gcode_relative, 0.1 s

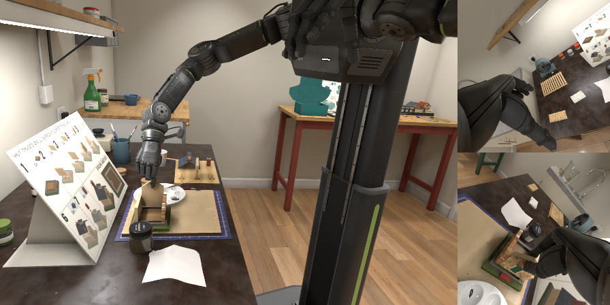R 530 -111 111, 5 1 -100, 31 95 2, 0, tips 13 30 105, 14 47 106, 6 37 56, -9 35 50, -18 34 45. L 399 374 486, 0 0 -100, -100 0 0, 81, tips 13 10 103, 18 -89 104, 3 -90 105, -11 -90 102, -24 -88 86. Base. Camera 667 704 478, -39 -87 -31, -92 39 7

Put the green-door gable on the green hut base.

T1 G91 G1 X0.2 Y0.2 Z-0.8 A0.3 B0.4 C0.0 S0.0
